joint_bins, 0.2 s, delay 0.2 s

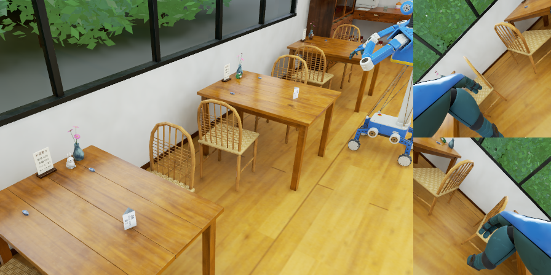R joints 44 84 -63 131 -142 58 -106, 488 -264 174, 0 0 -100, 100 0 0, 52, tips 15 13 125, 21 80 126, 4 80 126. L joints 34 39 -42 140 24 -109 67, 431 94 224, 0 0 -100, -100 0 0, 96, tips 15 12 123, 21 -106 124, 4 -106 125. Torso joints 594. Base. Camera -391 3666 1235, 52 -70 -49, -80 -60 0

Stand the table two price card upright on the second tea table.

128 128 128 128 128 128 128 138 128 128 128 128 128 128 128 128 128 128 128 128 128 128 128 128 255 128 128 128 128 128 128 128 128 128 128 127 178 128
